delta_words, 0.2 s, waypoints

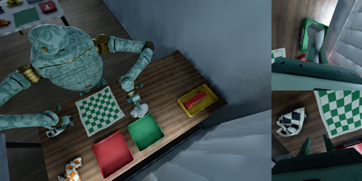R -468 856 135, 0 100 1, 94 -1 34, 44. L 17 811 243, 36 75 -56, 41 -66 -62, 13. Base. Camera 1005, 0 91 42, 100 0 0

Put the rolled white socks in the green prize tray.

R right 0 close 1 L right 5 up 1 near 29 cw 2 close 4 B500500500
